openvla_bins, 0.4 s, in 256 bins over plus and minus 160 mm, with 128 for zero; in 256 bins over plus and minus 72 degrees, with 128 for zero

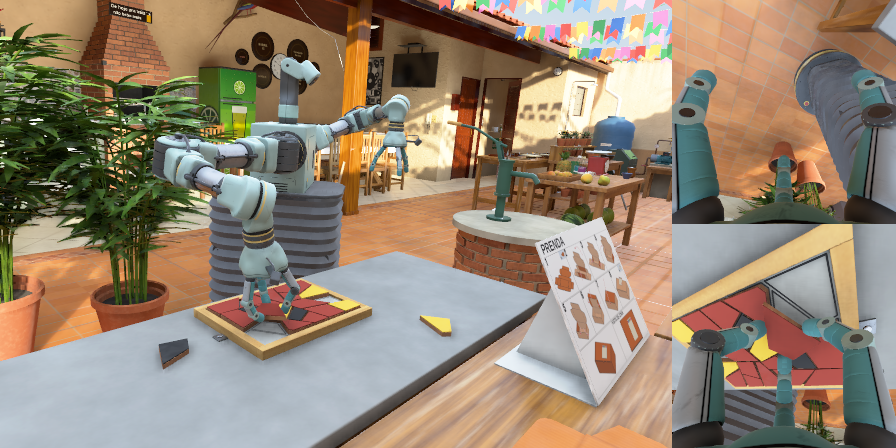R -135 171 960, 8 91 41, -99 2 14, 43, tips 0 -29 146, 27 15 147, -25 15 146. L 220 -210 1817, -6 97 23, 19 23 -95, 142, tips 0 82 147, 71 -41 147, -71 -41 147. Base. Camera 454, 6 -97 -23

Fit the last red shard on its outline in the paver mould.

127 138 130 129 127 127 50 128 126 128 129 129 129 126 129 128 128 128 128 128 128 128 255 128 128 128 128 128 128 128 128 128 128 128 128
